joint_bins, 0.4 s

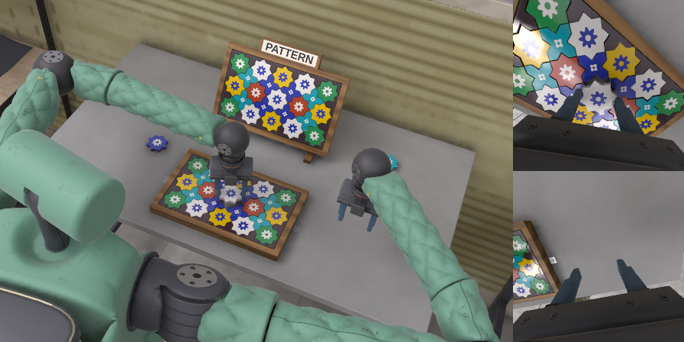R joints 62 92 -60 129 -88 90 -136, 519 -520 127, 0 0 -100, -13 -99 0, 65. L joints 88 13 -94 112 -94 86 -65, 566 -176 58, 0 0 -100, 26 -97 0, 59. Torso joints 574. Base. Camera -447 -474 1384, 63 14 -76, 27 -96 4

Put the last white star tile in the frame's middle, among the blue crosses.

128 128 128 128 128 128 128 152 125 128 125 127 124 126 129 113 128 128 128 128
